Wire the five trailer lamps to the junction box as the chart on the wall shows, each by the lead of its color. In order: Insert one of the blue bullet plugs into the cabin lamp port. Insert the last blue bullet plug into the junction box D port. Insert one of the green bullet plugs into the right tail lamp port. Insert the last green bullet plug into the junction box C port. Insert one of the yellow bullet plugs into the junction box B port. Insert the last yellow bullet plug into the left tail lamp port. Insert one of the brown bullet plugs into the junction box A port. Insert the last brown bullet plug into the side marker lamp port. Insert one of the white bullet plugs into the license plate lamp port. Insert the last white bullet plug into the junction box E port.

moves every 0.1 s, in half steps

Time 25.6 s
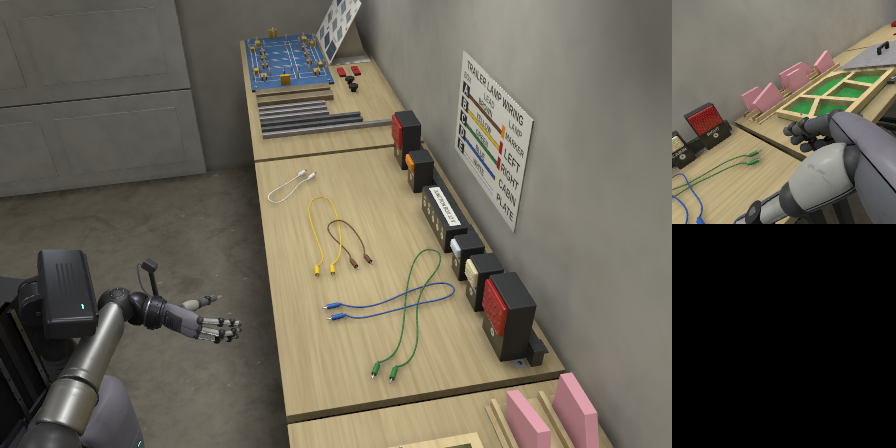C536 R442707469576533556560500420081t513490603i518589604m503590605r489590602e386703390

hold
R500498500
R499492501e500492500
R500484503e500484500
R500474503e500474500
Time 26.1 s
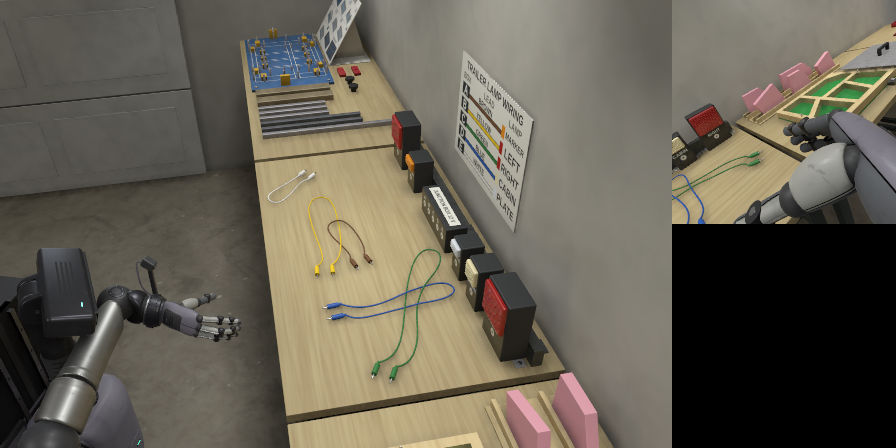C536 R441705469576533556560500420081t513490603i518589604m503590605r489590602e386702390

R501466501e500464500
R500456500e500456500
R500448500e500450500
R500500500e501486499
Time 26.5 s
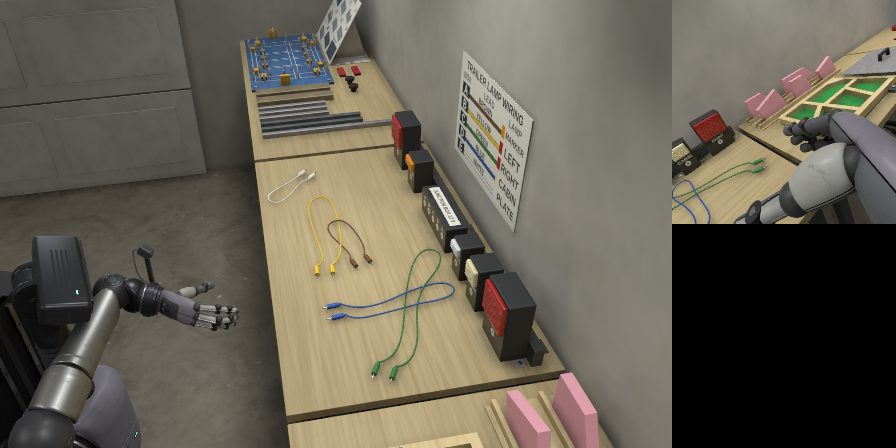C536 R441698469576533556560500420081t513490603i518589604m503590605r489590602e386695390

Re500518500
R501524501
hold
hold
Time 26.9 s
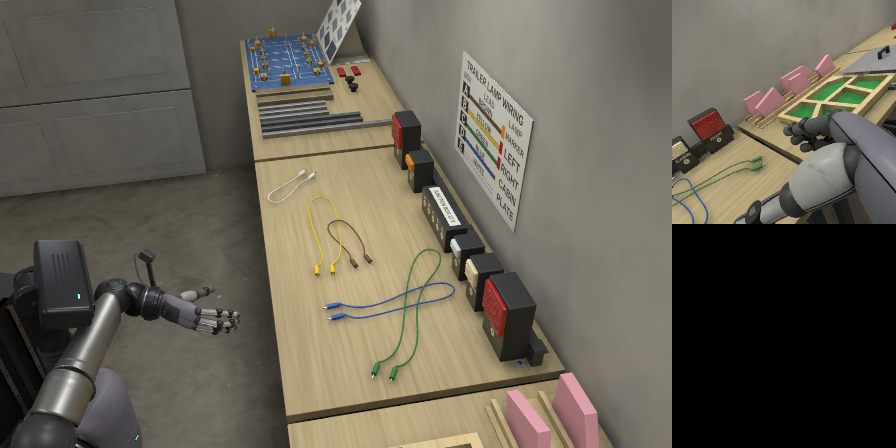C536 R442701469576533556560500420081t513490603i518589604m503590605r489590602e386697390

hold
R501498501
R501492501e500492500
R501482501e500482500
R500472500e500472500
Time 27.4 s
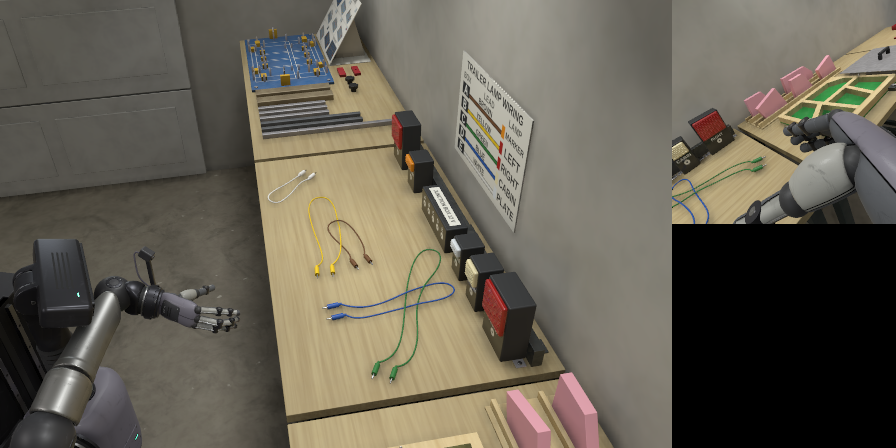C536 R442699469576533556560500420081t513490603i518589604m503590605r489590602e386696391

R499464501e500462500
R499454501e500454500
R500446503e500450500
R501500501e501486499
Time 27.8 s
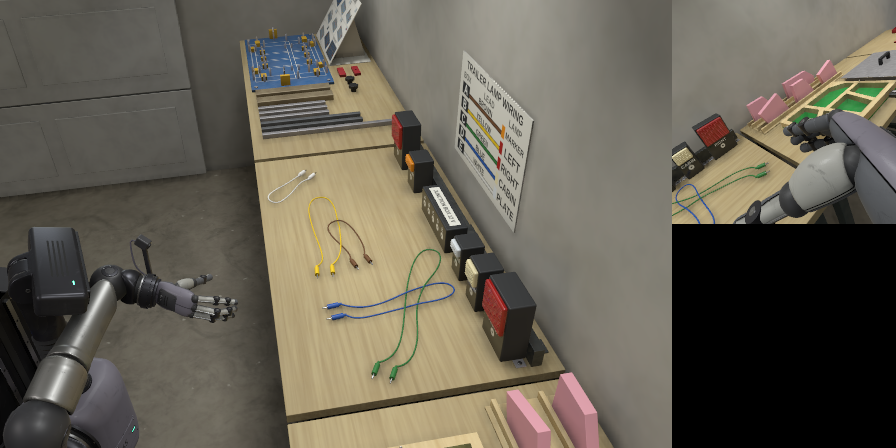C536 R441693469576533556560500420081t513490603i518589604m503590605r489590602e386689391

R500520500e500518500
hold
R500500500
hold
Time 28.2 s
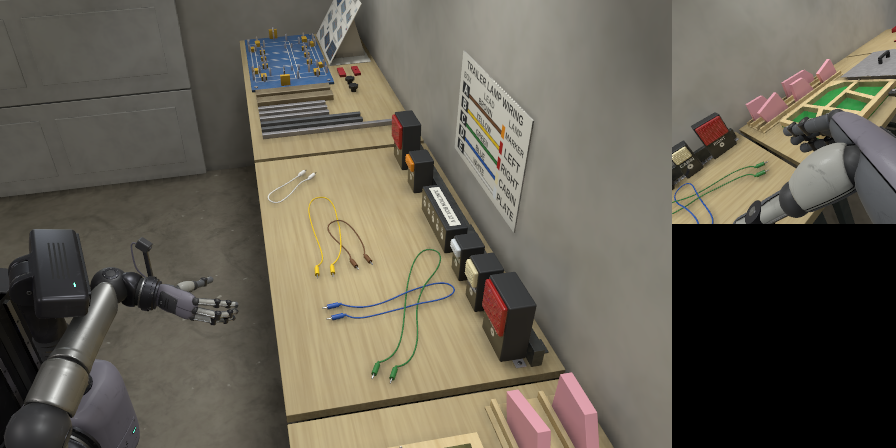C536 R442694469576533556560500420081t513490603i518589604m503590605r489590602e386691390

hold
R501498501
R501492501e500492500
R501482501e500482500
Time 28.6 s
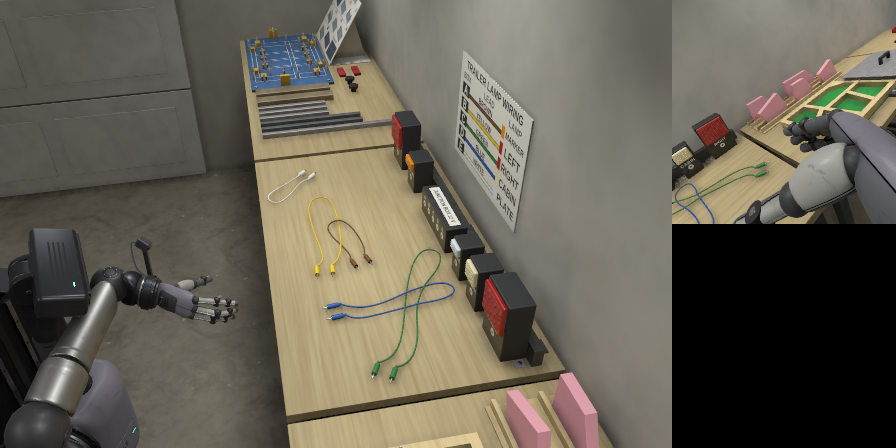C536 R442693469576533556560500420081t513490603i518589604m503590605r489590602e386691391

R499470501e500470500
R499462501e500460500
R500452500e500454500
R501500501e501488499
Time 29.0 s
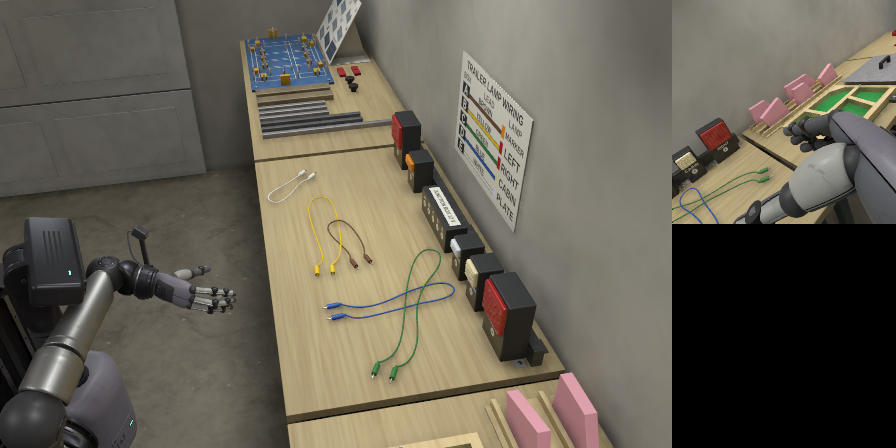C536 R441686469576533556560500420081t513490603i518589604m503590605r489590602e386684391

Re500518500
hold
R500500500
hold
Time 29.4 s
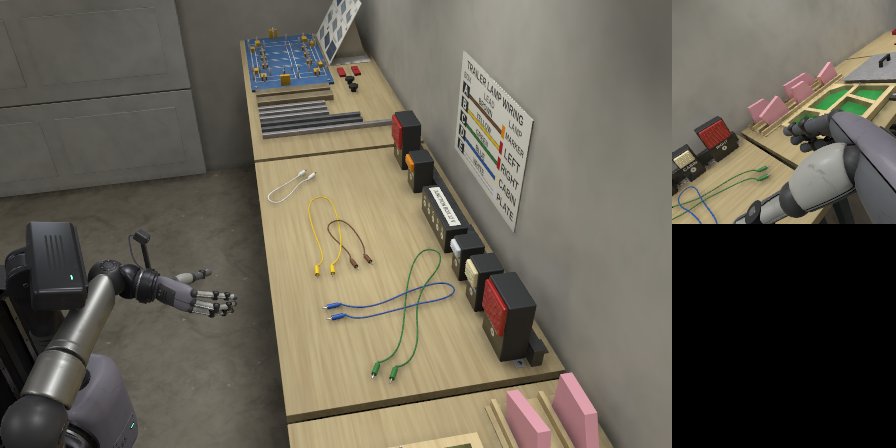C536 R442690469576533556560500420081t513490603i518589604m503590605r489590602e386687391

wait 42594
R500500500
R503506494499502501500
R508512486496506504500
R518526467493514510500
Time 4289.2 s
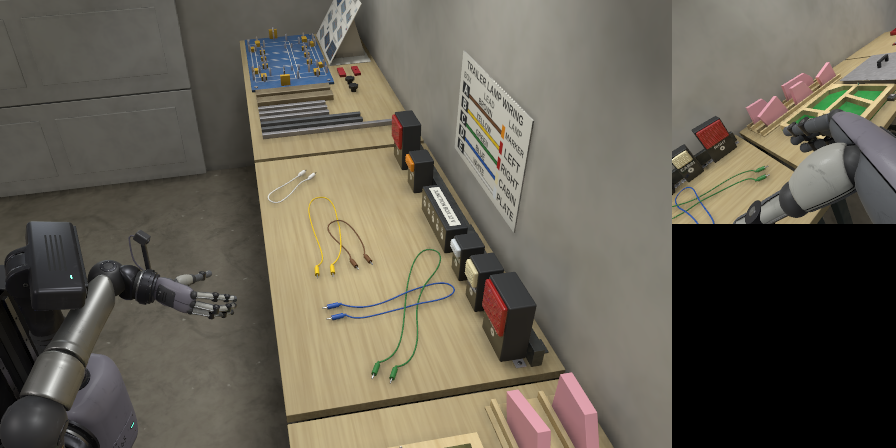C536 R442690468576534555559500419081t513490603i518589604m503590605r489590602e386687390

R526540453490520516500
R534552436489526520500
R537560427486528523500
R540562421486530526500
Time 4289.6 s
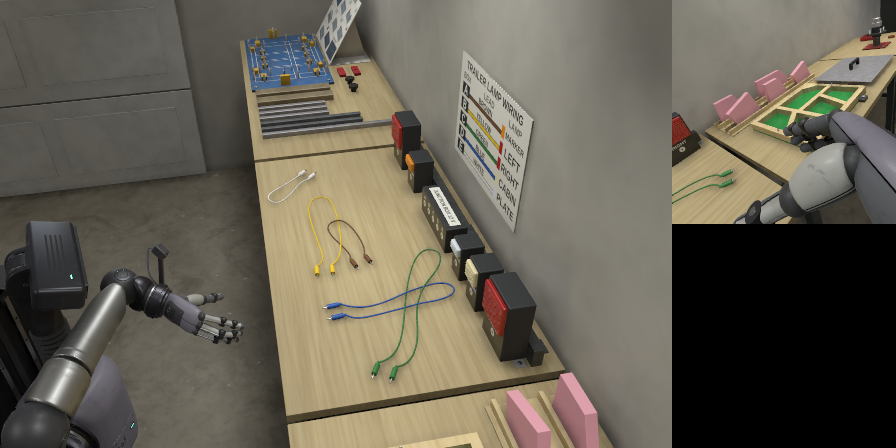C536 R447699457578546542547500412081t513490603i518589604m503590605r489590602e387688388

R540564421488530527500
R541564423489532526500
R540564424491532527500
R538560429492528526500
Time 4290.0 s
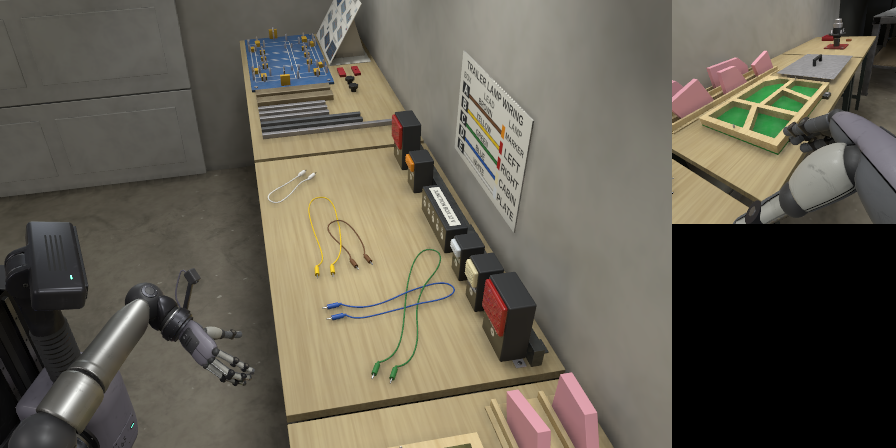C536 R454711443576561524530500404081t513490603i518589604m503590605r489590602e391691385

R533552437493526524500
R525538451495520517500
R516526469497514511500
hold
